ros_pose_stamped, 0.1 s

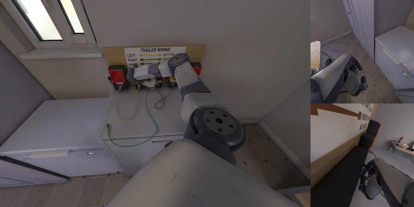R 530 -594 40, 14 -36 -92, -74 -66 14, 0, tips 14 36 105, 18 57 108, 7 45 63, -10 43 56, -21 41 51. L 471 352 174, 11 -38 -92, -81 -57 14, 10, tips 17 -29 107, 17 -65 108, 7 -44 74, -10 -40 66, -21 -39 60. Base. Head -53 46. Camera 95 -60 546, 42 -56 -71, -80 -60 0
right_pose: {position: {x: 0.5297, y: -0.5937, z: 0.0402}, orientation: {x: 0.899, y: -0.391, z: 0.140, w: 0.139}}
right_gripper: {position: 0.0000}
right_thumb: {thumb_x: 0.0142, thumb_y: 0.0364, thumb_z: 0.1049}
right_index: {index_x: 0.0184, index_y: 0.0573, index_z: 0.1077}
right_middle: {middle_x: 0.0067, middle_y: 0.0447, middle_z: 0.0628}
right_ring: {ring_x: -0.0097, ring_y: 0.0429, ring_z: 0.0564}
right_little: {little_x: -0.0214, little_y: 0.0415, little_z: 0.0511}
left_pose: {position: {x: 0.4707, y: 0.3517, z: 0.1738}, orientation: {x: 0.876, y: -0.438, z: 0.139, w: 0.150}}
left_gripper: {position: 0.0101}
left_thumb: {thumb_x: 0.0174, thumb_y: -0.0292, thumb_z: 0.1065}
left_index: {index_x: 0.0174, index_y: -0.0650, index_z: 0.1079}
left_middle: {middle_x: 0.0066, middle_y: -0.0437, middle_z: 0.0736}
left_ring: {ring_x: -0.0098, ring_y: -0.0401, ring_z: 0.0660}
left_little: {little_x: -0.0211, little_y: -0.0388, little_z: 0.0598}
base: {forward: 0.0000, left: 0.0000, turn_left: 0.000}
head: {pan: -0.923, tilt: 0.799}

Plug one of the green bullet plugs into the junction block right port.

right_pose: {position: {x: 0.5303, y: -0.5945, z: 0.0392}, orientation: {x: 0.897, y: -0.395, z: 0.139, w: 0.140}}
right_thumb: {thumb_x: 0.0211, thumb_y: 0.0557, thumb_z: 0.0932}
right_index: {index_x: 0.0235, index_y: 0.0371, index_z: 0.0933}
right_middle: {middle_x: 0.0067, middle_y: 0.0447, middle_z: 0.0627}
right_ring: {ring_x: -0.0107, ring_y: 0.0430, ring_z: 0.0564}
right_little: {little_x: -0.0210, little_y: 0.0415, little_z: 0.0510}
left_pose: {position: {x: 0.4734, y: 0.3483, z: 0.1736}, orientation: {x: 0.876, y: -0.438, z: 0.137, w: 0.149}}
left_thumb: {thumb_x: 0.0167, thumb_y: -0.0288, thumb_z: 0.1067}
left_index: {index_x: 0.0176, index_y: -0.0651, index_z: 0.1078}
left_middle: {middle_x: 0.0066, middle_y: -0.0437, middle_z: 0.0738}
left_ring: {ring_x: -0.0098, ring_y: -0.0401, ring_z: 0.0659}
left_little: {little_x: -0.0208, little_y: -0.0387, little_z: 0.0598}
base: {forward: 0.0001, left: -0.0002, turn_left: 0.000}
